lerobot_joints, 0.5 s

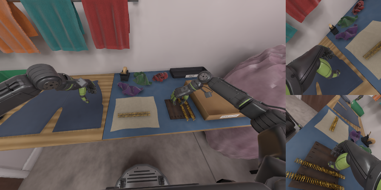R joints 61 52 -62 80 105 -76 -66, 495 -260 842, -1 -2 -100, 7 100 -2, 24, tips 15 27 125, 21 66 125, 4 66 125, -13 67 121, -28 68 109. L joints 77 68 -68 121 66 -74 43, 466 259 970, -1 0 -100, -98 18 1, 52, tips 15 -13 124, 21 -80 125, 4 -80 125, -12 -81 122, -27 -83 109. Torso joints 375. Base. Head -3 46. Camera 103 -4 1344, 69 -4 -72, -5 -100 0
{"right_j1.pos": 61.2, "right_j2.pos": 52.4, "right_j3.pos": -62.2, "right_j4.pos": 80.1, "right_j5.pos": 104.9, "right_j6.pos": -75.6, "right_j7.pos": -66.4, "right_grip.pos": 25, "right_thumb_x.pos": 15.1, "right_thumb_y.pos": 27.4, "right_thumb_z.pos": 124.7, "right_index_x.pos": 21.2, "right_index_y.pos": 66.2, "right_index_z.pos": 125.3, "right_middle_x.pos": 4.2, "right_middle_y.pos": 65.8, "right_middle_z.pos": 125.5, "right_ring_x.pos": -12.6, "right_ring_y.pos": 67.2, "right_ring_z.pos": 121.2, "right_little_x.pos": -28.0, "right_little_y.pos": 68.3, "right_little_z.pos": 108.9, "left_j1.pos": 76.9, "left_j2.pos": 68.0, "left_j3.pos": -67.8, "left_j4.pos": 121.2, "left_j5.pos": 66.3, "left_j6.pos": -73.7, "left_j7.pos": 43.3, "left_grip.pos": 54, "left_thumb_x.pos": 15.1, "left_thumb_y.pos": -13.3, "left_thumb_z.pos": 124.3, "left_index_x.pos": 21.0, "left_index_y.pos": -80.3, "left_index_z.pos": 125.1, "left_middle_x.pos": 4.1, "left_middle_y.pos": -80.3, "left_middle_z.pos": 125.1, "left_ring_x.pos": -12.4, "left_ring_y.pos": -81.1, "left_ring_z.pos": 121.6, "left_little_x.pos": -27.4, "left_little_y.pos": -83.0, "left_little_z.pos": 109.0, "t1.pos": 374.5, "forward.pos": 0.0, "left.pos": 0.0, "turn_left.pos": 0.0, "pan.pos": -2.9, "tilt.pos": 46.1}

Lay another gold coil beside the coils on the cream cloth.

{"right_j1.pos": 60.6, "right_j2.pos": 50.3, "right_j3.pos": -61.2, "right_j4.pos": 69.1, "right_j5.pos": 108.0, "right_j6.pos": -83.2, "right_j7.pos": -82.9, "right_grip.pos": 25, "right_thumb_x.pos": 15.1, "right_thumb_y.pos": 27.5, "right_thumb_z.pos": 124.7, "right_index_x.pos": 21.2, "right_index_y.pos": 66.9, "right_index_z.pos": 125.0, "right_middle_x.pos": 4.2, "right_middle_y.pos": 65.9, "right_middle_z.pos": 125.6, "right_ring_x.pos": -12.6, "right_ring_y.pos": 66.8, "right_ring_z.pos": 121.2, "right_little_x.pos": -28.0, "right_little_y.pos": 68.5, "right_little_z.pos": 108.9, "left_j1.pos": 76.9, "left_j2.pos": 68.1, "left_j3.pos": -67.8, "left_j4.pos": 121.2, "left_j5.pos": 66.3, "left_j6.pos": -73.7, "left_j7.pos": 43.3, "left_grip.pos": 54, "left_thumb_x.pos": 15.3, "left_thumb_y.pos": -12.9, "left_thumb_z.pos": 124.3, "left_index_x.pos": 20.9, "left_index_y.pos": -81.0, "left_index_z.pos": 125.4, "left_middle_x.pos": 4.1, "left_middle_y.pos": -80.5, "left_middle_z.pos": 125.1, "left_ring_x.pos": -12.4, "left_ring_y.pos": -80.9, "left_ring_z.pos": 121.6, "left_little_x.pos": -27.4, "left_little_y.pos": -82.5, "left_little_z.pos": 108.8, "t1.pos": 374.5, "forward.pos": 0.1, "left.pos": -0.1, "turn_left.pos": 0.0, "pan.pos": -2.9, "tilt.pos": 46.1}
